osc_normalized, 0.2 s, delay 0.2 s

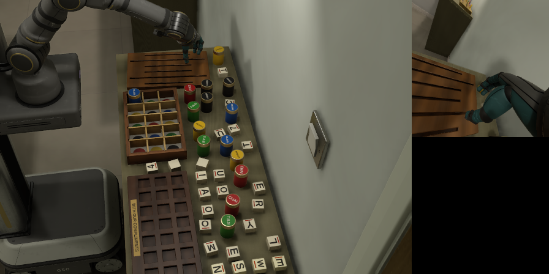R 550 60 92, 0 0 -100, 65 76 0, 46, tips 12 10 105, 18 68 105, 3 69 106. Base. Camera 338 -1231 1139, 14 66 -74, 98 -18 3

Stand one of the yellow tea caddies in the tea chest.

[0.199, 0.119, -0.024, 0.000, 0.000, -0.037, -0.16, 0.000, 0.000, 0.000, 0.000, 0.000, 0.000, 0.000, 0.000, 0.000, 0.000, 0.000, 0.000]
